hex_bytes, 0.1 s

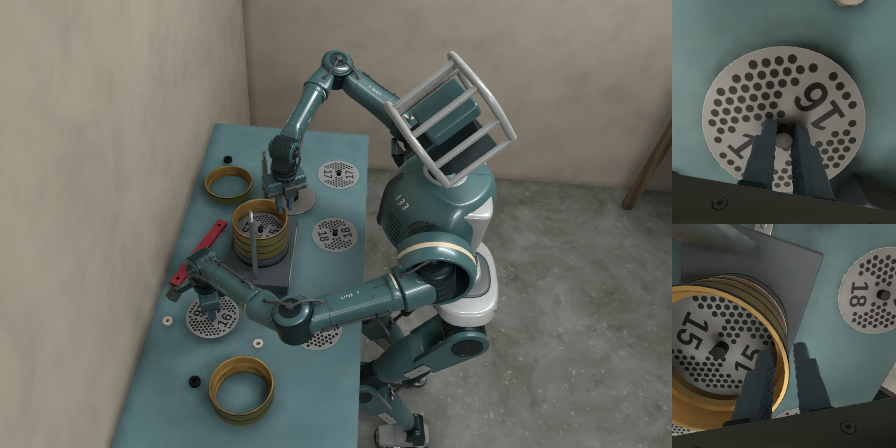R -81 1175 1128, 0 100 0, 90 0 44, 18. L -260 1317 871, 0 100 0, -28 0 96, 14. Base. Camera 1353, 4 74 67, 100 -5 0

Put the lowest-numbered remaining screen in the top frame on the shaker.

8728877D3800800800CB081588B716800800800FF7800800800
